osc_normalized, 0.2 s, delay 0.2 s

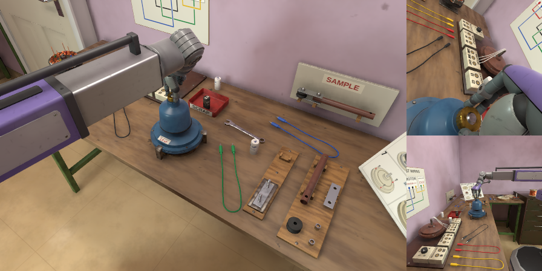R 730 -13 199, 2 -1 -100, 53 85 0, 25, tips 14 26 122, 25 65 123, 6 67 122, -8 29 69, -16 30 59. Camera 220 -477 696, 59 41 -70, 56 -83 -1

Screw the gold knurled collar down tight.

[-0.001, 0.000, -0.003, 0.008, -0.006, -0.664, 0.78, 0.000, 0.000, 0.000, 0.000, 0.000, 0.000, 0.000, 0.000, 0.000, 0.000, 0.000, 0.000, 0.000, 0.000, 0.000]
